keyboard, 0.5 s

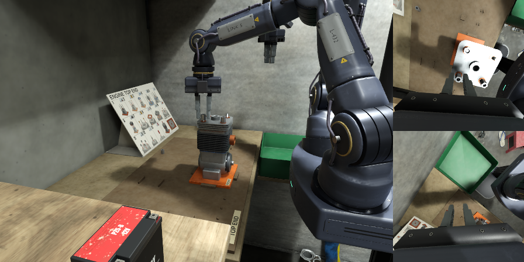R 310 51 1112, 0 100 0, 45 0 -89, 21. L 20 204 792, 0 100 -2, 99 0 -11, 21. Base. Camera 1242, 0 31 95, 100 1 0

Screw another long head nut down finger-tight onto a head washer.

L> i1 q18 x20
